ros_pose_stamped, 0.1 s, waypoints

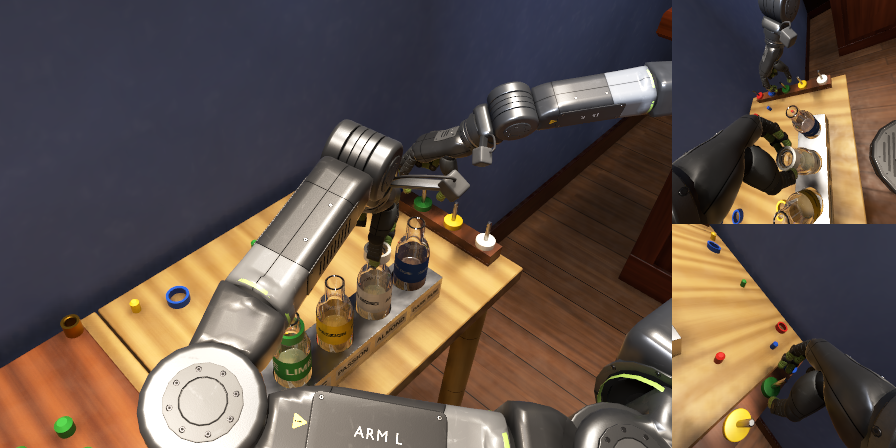R 575 -80 67, 6 3 -100, 84 54 7, 45, tips 15 17 125, 24 77 126, 6 77 125, -10 40 66, -21 39 59. L 421 152 177, -9 10 -99, -67 73 14, 30, tips 15 -24 124, 24 -69 125, 6 -69 125, -10 -43 56, -22 -42 51. Base. Camera -27 530 775, 60 -41 -69, -56 -83 0
right_pose: {position: {x: 0.5754, y: -0.0800, z: 0.0671}, orientation: {x: 0.478, y: 0.878, z: 0.030, w: 0.019}}
right_gripper: {position: 0.0452}
right_thumb: {thumb_x: 0.0153, thumb_y: 0.0167, thumb_z: 0.1245}
right_index: {index_x: 0.0237, index_y: 0.0768, index_z: 0.1255}
right_middle: {middle_x: 0.0061, middle_y: 0.0771, middle_z: 0.1251}
right_ring: {ring_x: -0.0099, ring_y: 0.0401, ring_z: 0.0658}
right_little: {little_x: -0.0215, little_y: 0.0392, little_z: 0.0592}
left_pose: {position: {x: 0.4208, y: 0.1523, z: 0.1769}, orientation: {x: 0.363, y: -0.929, z: -0.065, w: 0.025}}
left_gripper: {position: 0.0303}
left_thumb: {thumb_x: 0.0151, thumb_y: -0.0240, thumb_z: 0.1242}
left_index: {index_x: 0.0245, index_y: -0.0691, index_z: 0.1251}
left_middle: {middle_x: 0.0060, middle_y: -0.0693, middle_z: 0.1248}
left_ring: {ring_x: -0.0104, ring_y: -0.0433, ring_z: 0.0556}
left_little: {little_x: -0.0220, little_y: -0.0416, little_z: 0.0509}
base: {forward: 0.0000, left: 0.0000, turn_left: 0.000}

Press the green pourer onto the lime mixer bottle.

right_pose: {position: {x: 0.5754, y: -0.0800, z: 0.0571}, orientation: {x: 0.478, y: 0.878, z: 0.031, w: 0.015}}
right_gripper: {position: 0.0457}
right_thumb: {thumb_x: 0.0154, thumb_y: 0.0166, thumb_z: 0.1245}
right_index: {index_x: 0.0237, index_y: 0.0767, index_z: 0.1255}
right_middle: {middle_x: 0.0061, middle_y: 0.0769, middle_z: 0.1251}
right_ring: {ring_x: -0.0099, ring_y: 0.0404, ring_z: 0.0664}
right_little: {little_x: -0.0210, little_y: 0.0393, little_z: 0.0584}
left_pose: {position: {x: 0.4192, y: 0.1534, z: 0.1669}, orientation: {x: 0.364, y: -0.931, z: -0.011, w: 0.003}}
left_gripper: {position: 0.0156}
left_thumb: {thumb_x: 0.0167, thumb_y: -0.0379, thumb_z: 0.1204}
left_index: {index_x: 0.0232, index_y: -0.0614, index_z: 0.1234}
left_middle: {middle_x: 0.0061, middle_y: -0.0642, middle_z: 0.1231}
left_ring: {ring_x: -0.0106, ring_y: -0.0436, ring_z: 0.0554}
left_little: {little_x: -0.0213, little_y: -0.0408, little_z: 0.0516}
base: {forward: 0.0002, left: -0.0001, turn_left: 0.000}
